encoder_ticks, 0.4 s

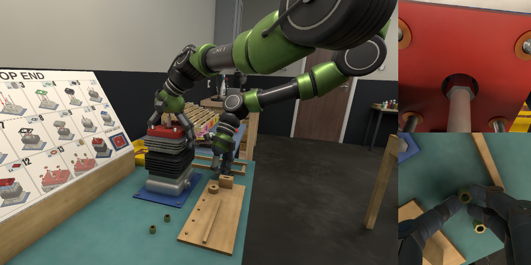R joints 1 -5 74 36 -60 91, 417 -189 19, 1 -13 -99, -33 -94 12, 5, tips 0 -11 146, 12 13 148, -12 9 147. L joints -36 18 67 -30 -56 -129, 552 -62 154, 0 0 -100, 100 8 0, 113, tips 0 63 146, 12 -68 146, -12 -68 146. Torso joints 844. Base. Camera 252 468 354, 35 -90 -27, -93 -37 4
2059,1990,2886,2458,1366,3081,5,0,-11,146,12,13,148,-12,9,147,1641,2256,2813,1707,1407,575,113,0,63,146,12,-68,146,-12,-68,146,844,0,0,2048

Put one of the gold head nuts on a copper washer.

2061,1991,2882,2460,1367,3077,0,0,1,141,12,1,143,-12,1,144,1640,2254,2814,1706,1406,576,116,0,65,147,12,-69,147,-12,-69,147,844,0,0,2048
